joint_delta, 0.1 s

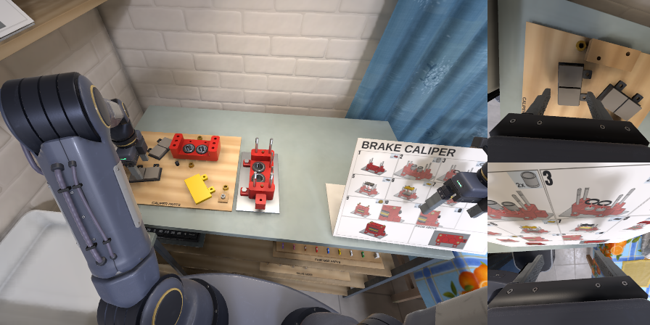R joints -33 13 -65 95 -5 69 -37, 382 -419 991, 0 0 -100, 12 -99 0, 100. L joints -2 29 -44 91 4 56 67, 427 452 882, -1 -1 -100, 97 26 -1, 70. Torso joints 452. Base. Head 12 50. Camera 47 16 1461, 62 13 -77, 20 -98 0

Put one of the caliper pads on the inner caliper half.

L509508499499509492506500 B500500500
